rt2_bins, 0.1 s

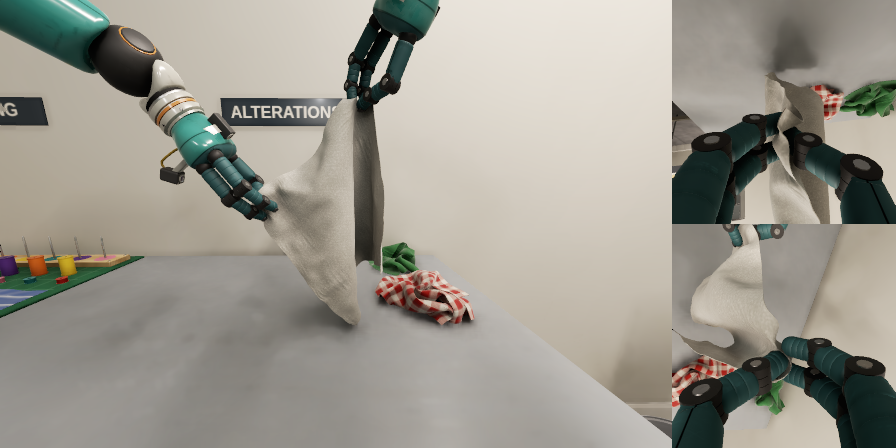R 567 -39 1135, 45 41 -79, 69 40 60, 0, tips 0 -6 142, 12 6 145, -12 4 144. L 537 109 976, 12 -62 -78, 99 -1 17, 0, tips 0 4 144, 12 -3 146, -12 -2 146. Base. Head 0 12. Camera 196 0 1020, 98 0 -20, 0 -100 0

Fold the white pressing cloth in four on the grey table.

0 133 128 123 128 133 117 255 128 128 128 128 128 128 128 128 128 135 137 133 141 121 133 255 128 128 128 128 128 128 128 128 128 128 128 128 128 128
